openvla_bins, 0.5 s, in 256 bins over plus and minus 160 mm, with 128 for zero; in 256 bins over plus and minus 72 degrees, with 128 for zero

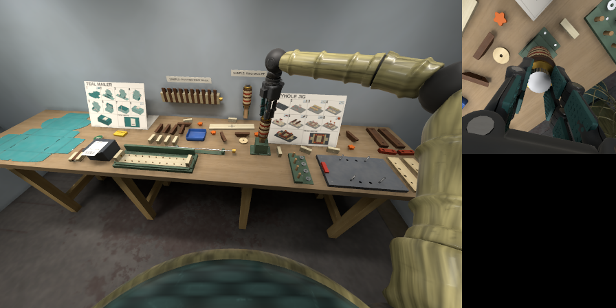R 178 -201 789, 0 71 70, 40 64 -65, 27. Base. Camera 656, 0 -72 -70

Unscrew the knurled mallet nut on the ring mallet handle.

128 128 128 128 55 58 0 128 128 128
